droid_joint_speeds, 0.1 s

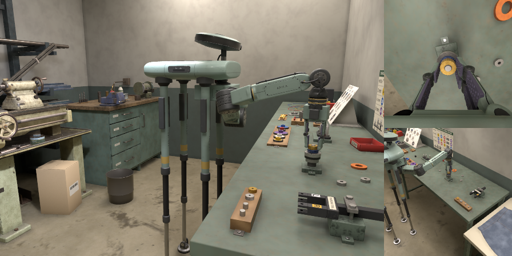R joints 89 108 -76 85 107 -105 103, 612 -368 967, 0 0 -100, 98 -21 0, 34. Torso joints 572. Base. Camera 560 -1507 1241, -36 91 -20, 93 36 0

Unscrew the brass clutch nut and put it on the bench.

[-0.05, -0.18, 0.20, 0.00, -0.20, -0.19, -2.11, 0.79, -0.003, 0.000, 0.000, 0.00]
